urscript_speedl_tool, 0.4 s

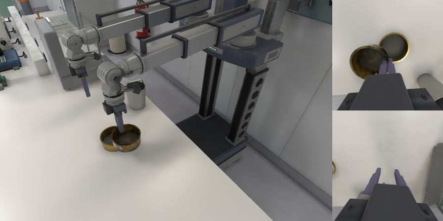R -360 594 808, 0 100 0, -45 0 89, 40. L -168 594 573, 0 100 0, -57 0 82, 2. Camera 680, 0 66 75, 100 -1 0

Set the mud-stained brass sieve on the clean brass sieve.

speedl(in_tool([0.001, 0.001, 0.000, 0.00, 0.00, 0.00]), a=5) # right
rq_move(128) # right
speedl(in_tool([0.050, 0.140, 0.000, 0.00, 0.00, 0.00]), a=5) # left
rq_move(255) # left
